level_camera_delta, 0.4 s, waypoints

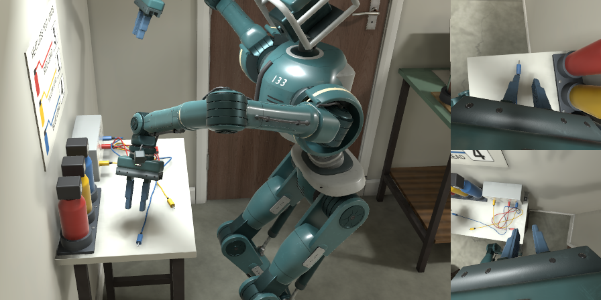R -246 606 1616, -35 92 -17, -44 0 90, 27. L -200 879 1112, -11 87 -48, -98 -1 19, 27. Base. Camera 966, 2 53 84, 100 -3 0

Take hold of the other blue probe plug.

R500500500 L512528465500483499500 B500500500
